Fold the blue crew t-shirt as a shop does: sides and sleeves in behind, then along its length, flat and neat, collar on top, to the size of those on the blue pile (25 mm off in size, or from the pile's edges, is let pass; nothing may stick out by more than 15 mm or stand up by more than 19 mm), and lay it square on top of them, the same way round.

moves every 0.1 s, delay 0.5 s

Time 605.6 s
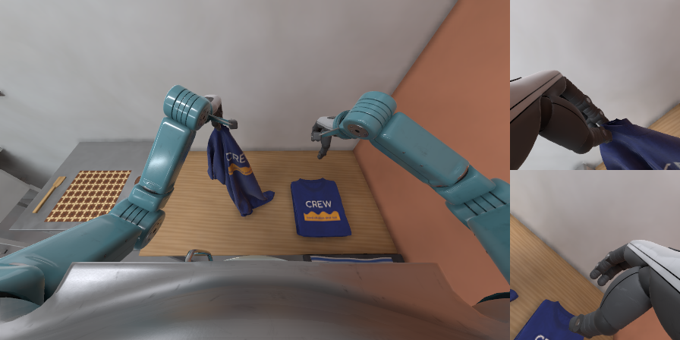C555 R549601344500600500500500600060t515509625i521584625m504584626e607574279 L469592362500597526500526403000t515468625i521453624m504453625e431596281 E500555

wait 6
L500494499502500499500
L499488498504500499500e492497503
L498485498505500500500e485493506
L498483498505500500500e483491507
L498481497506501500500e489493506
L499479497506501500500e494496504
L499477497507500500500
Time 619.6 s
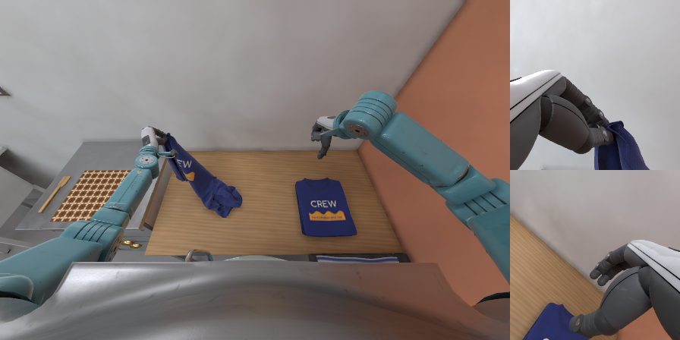C555 R549600344500600500500500600060t515509625i521584625m504584626e607573279 L399631390500564577550566444000t515470625i521455624m505455624e412598270 E500555

L517500501 B499516500
L517500501 B499516500
L518500502 B499517500
L518500502 B499517500
L516499501 B499516500
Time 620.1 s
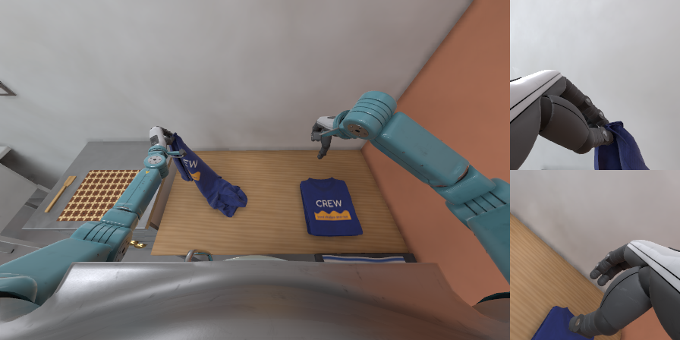C555 R549600344500600500500500600060t515509625i521584625m504584626e607573279 L407631390500564577550566444000t515470625i521455624m505455624e415600269 E500555

L516499501 B499516500
L517500501 B499516500
L517500501 B499516500
L516500501 B499515500
L515499501 B500514500
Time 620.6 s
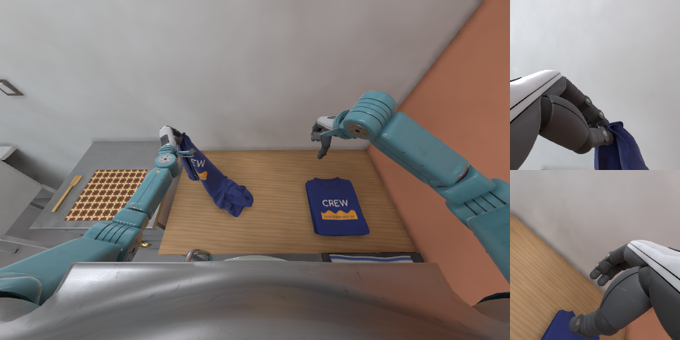C555 R549600344500600500500500600060t515509625i521584625m504584626e607573279 L416631391500564577550566444000t515470625i521456623m505456624e421601270 E500555

L515500501 B500513500
R501500500 L514500501 B499513500
L513500501 B499512500
L511499500 B499511500
L509500500 B499509500
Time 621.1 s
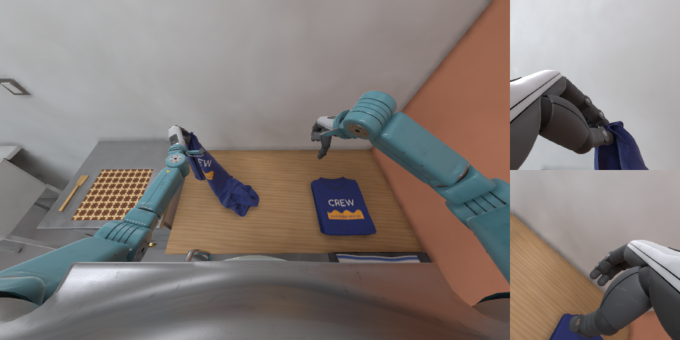C555 R549600344500600500500500600060t515509625i521584625m504584626e607573279 L425631391500564577550566444000t515470625i521456624m505455624e426602271 E500555

L509500500 B499508500
L509500501 B500507500
L507500501 B500506500
L505500500 B500505500
L504500500 B500504500
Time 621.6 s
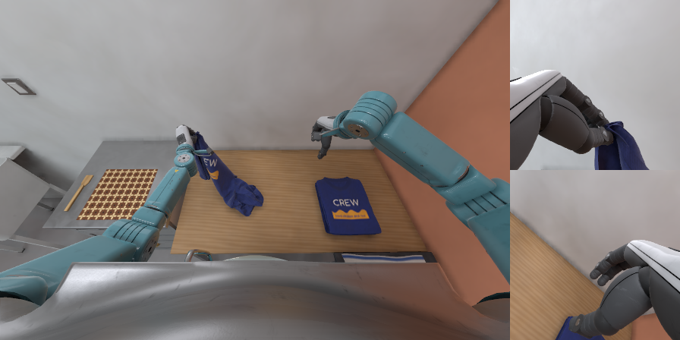C555 R549600344500600500500500600060t515509625i521584625m504584626e607573279 L431631392500564577550566444000t515470625i521456624m505455624e429602271 E500555

hold
hold
hold
hold
hold
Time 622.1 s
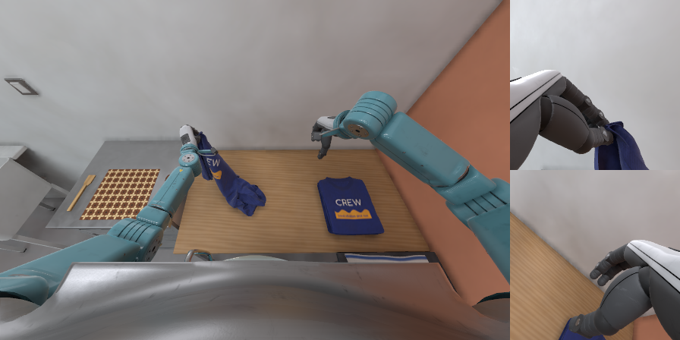C555 R549600344500600500500500600060t515509625i521584625m504584626e607573279 L434631392500564577550566444000t515470625i521456623m505455624e431602272 E500555

R499501500
R500503500e498506499 Le500504499
R500505500e498510499
R500507500e498511499 Le500509498
R500508500e498511500 L500499500e499509498
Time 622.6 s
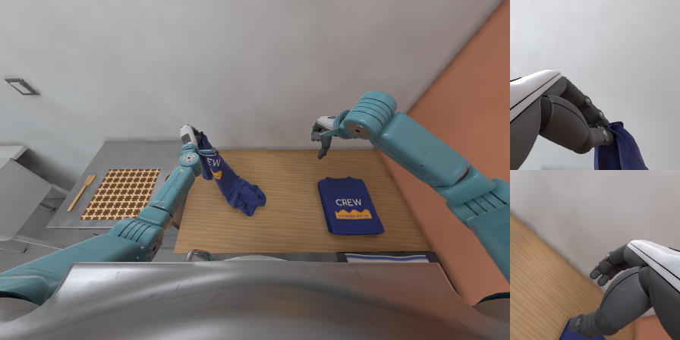C555 R549600344500600500500500600060t515509625i521584625m504584626e607573279 L434631392500564577550566444000t515470625i521456623m505455624e431602272 E500555

R500509500e498512499 L500499500e499511498
R500511500e498514500 Le499512498
R500513500e498515500 Le499514498
R500514500e498517500 Le498515498
R500515500e498518499 Le497516499
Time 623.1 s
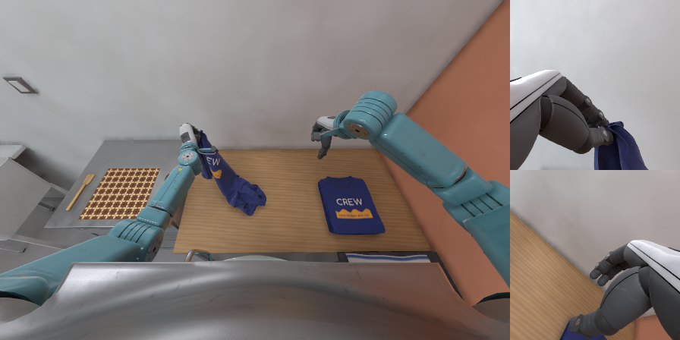C555 R549601344500600500500500600060t515509625i521584625m504584626e606575279 L434628392500564577550566444000t515470625i521456623m505455624e431602271 E500555

R500516500e499519499 Le496517499
R500518500e499521499 Le496518500
R500519500e498522500 Le495518501
R500520500e498523500 Le495519501
R500521500e498524500 L500499500e495519502
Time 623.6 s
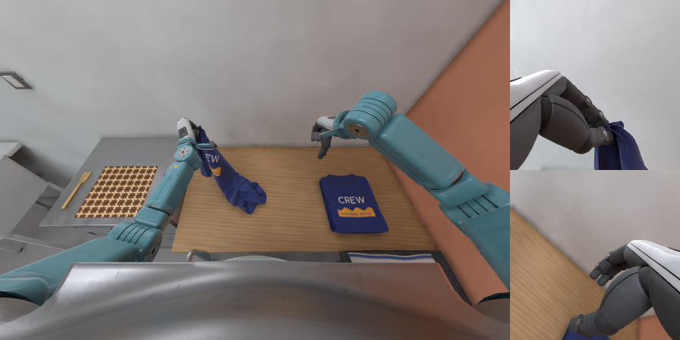C555 R549601344500600500500500600060t515509625i521584625m504584626e605576278 L434621392500564577550566444000t516470625i521456623m505456624e430603270 E500555

R500521500e498524499 Le495519503
R500522500e499523499 Le494518503
R500523500e499523499 Le495518504
R500523500e499524499 Le495518504
R500523500e498525499 Le495518505
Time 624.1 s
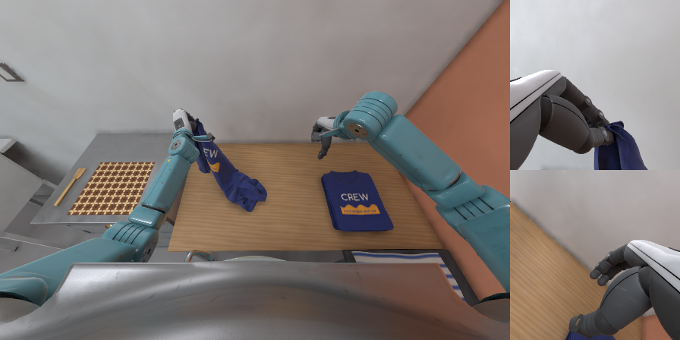C555 R549601344500600500500500600060t515509625i521584625m504584626e604578278 L434610391500564577550566444000t516470625i521456623m505456624e428602270 E500555

R500524500e498525499 Le495518506
R500523500e499525499 Le496518506
R500522500e499524500 Le496518506
R500522500e499524500 Le496517507
R500522500e499524500 Le497517507
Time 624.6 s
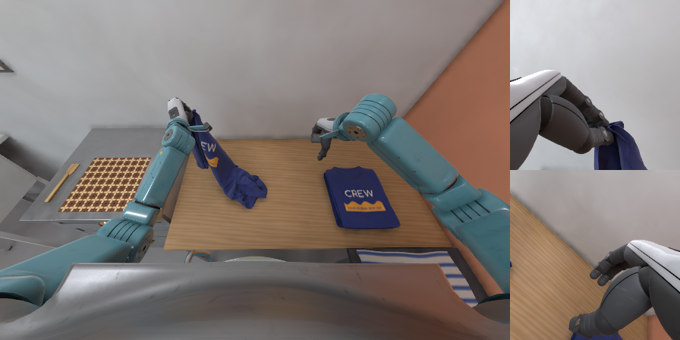C555 R549602343500600500500500600060t515509625i521584625m504584626e604580277 L434599391500564577550566444000t516470625i521456623m505456624e425601272 E500555

R500521500e499524500 Le497517508
R500521500e499524501 Le497516508
R500521500e498524501 Le497516509
R500521500e499524501 Le498516509
R500520500e499524501 Le498516509
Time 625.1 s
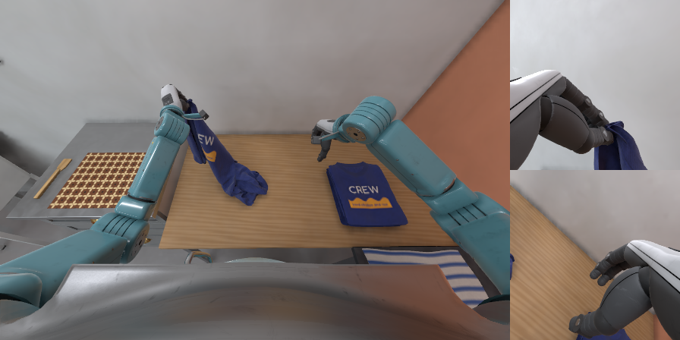C555 R549602343500600500500500600060t515509625i521584625m504584626e603581276 L434588390501564577550566444000t516470625i521456623m505456624e423599275 E500555

R500519500e499523502 Le498515509
R500518500e499522502 Le498515510
R500517500e499522503 Le498515510
R500515500e498520502 Le499513509
R500514500e498517501 L500500500e499510507
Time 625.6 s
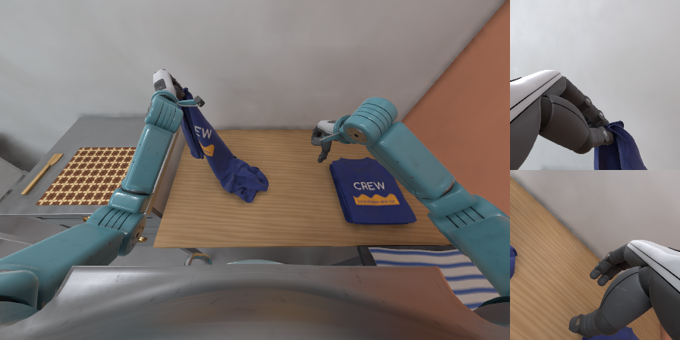C555 R549602341500600500500500600060t515509625i521584625m504584626e602582275 L434576389501564577550566444000t516470625i521457623m505456624e421596278 E500555

R500513499e499515500 L500500500e500508506
R500512499e499514500 Le500508505
R500510500e498512501 Le500507505
R500508500e498510501
R500506500e498508500 L500501500
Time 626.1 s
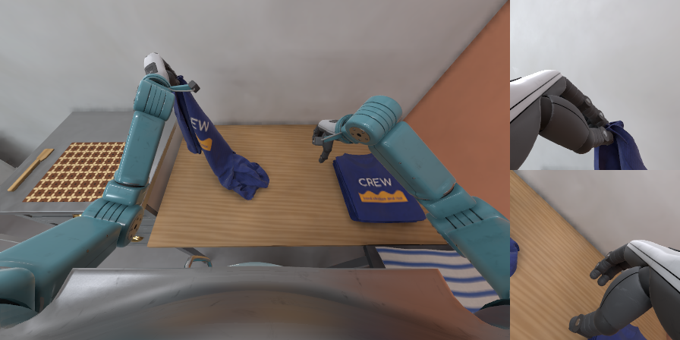C555 R549600340500600500500500600060t515509625i521584625m504584626e602583274 L434566387501564577550566444000t515470625i521457623m505455624e421593281 E500555

R500505500e498507500
Re498505500
R500502500
hold
hold
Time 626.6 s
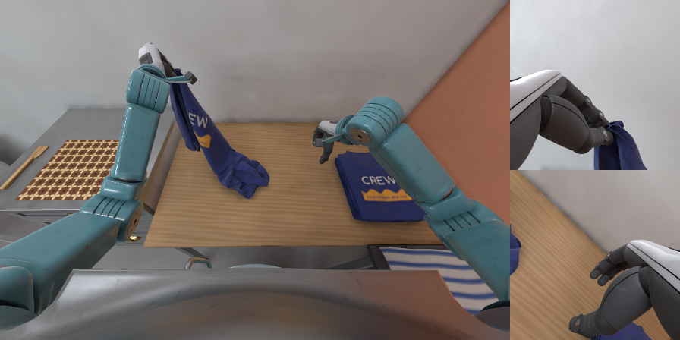C555 R549600339500600500500500600060t515509625i521584625m504584626e601584274 L434561387501564577550566444000t515470625i521457623m505455624e421591283 E500555

hold
hold
hold
hold
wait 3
R495505499 L498499500500500501500
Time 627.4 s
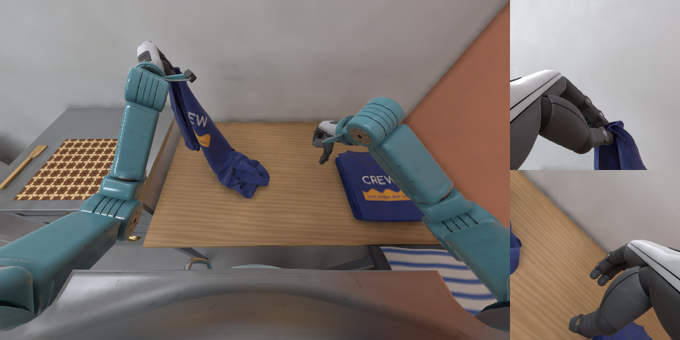C555 R549600339500600500500500600060t515509625i521584625m504584626e601585273 L434560386501564577550566444000t515470625i521457623m505455625e421591283 E500555

R490509498 L496497500500501501500
R487513498 L494495501500502502500
R485515498 L494495501500502502500
R483517498 L493495501500502503500
R482518497 L493495501499503503500t505458480
R481519497 L492494501499503503500
R479520497 L492493500500503503500
R478522497 L492493501500503503500
R477523496 L491493501500503503500
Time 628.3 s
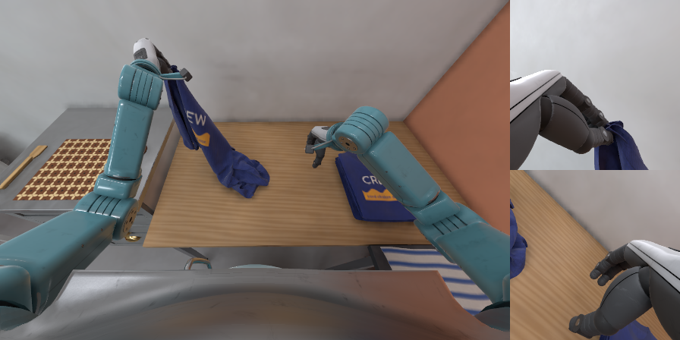C555 R543606338500600500500500600060t515509625i521584625m504584626e596589273 L432559387500564577546568443000t515470625i521457623m505455625e417589283 E500555

R477523496 L490493501499503504500
R477523496 L490492501499503504500
R476524497 L491492501500503504500
R476524497 L490492501500503504500
R476523496 L490493501499504504500
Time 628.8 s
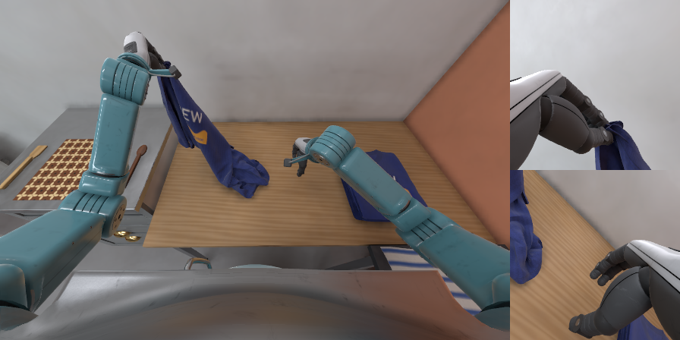C555 R532617336500600500500500600060t515509625i521584625m504584626e588594272 L428555387501565576539570440000t515470625i521457623m505455625e411586284 E500555

R477522496 L491493501499504503500
R478522497 L491493501500503503500
R479521497e484504499 L492493501500503503500
R480520497e485503500 L492493501500503503500
R481518497 L493494501500502503500
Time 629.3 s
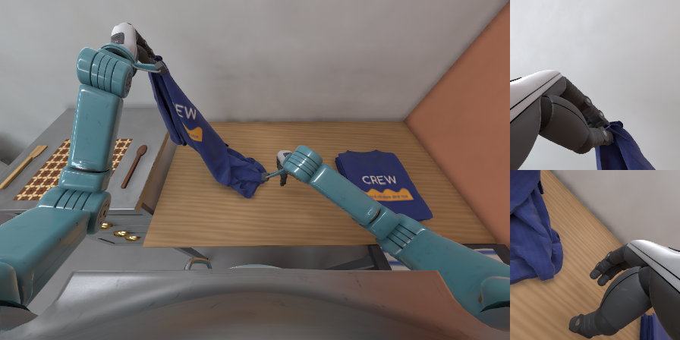C555 R520629334500600500500500600060t515509625i521584625m504584626e579599270 L422551388500566575530572437000t515470625i521457623m505455625e405582284 E500555

R483517497 L493495501500502503500
R485515497500501500500 L494495500500502503500
R487513498 L495495500499502502500
R489511499 L496496500499502501500
R493507499 L497498501500501501500
